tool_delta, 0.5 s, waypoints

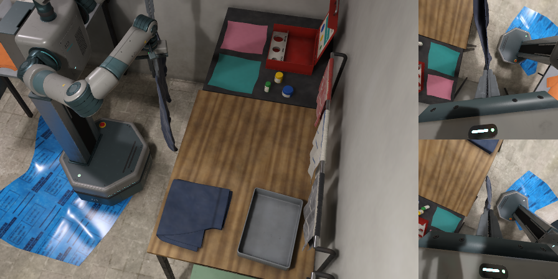R -248 1186 1094, 0 100 5, -99 0 -11, 3. L -292 1173 1432, -2 100 -2, -97 -2 -22, 2. Base. Camera 2436, -2 84 54, 100 2 0

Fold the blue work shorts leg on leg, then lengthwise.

R500500488499505499501 L498500500502499511498 B500500500
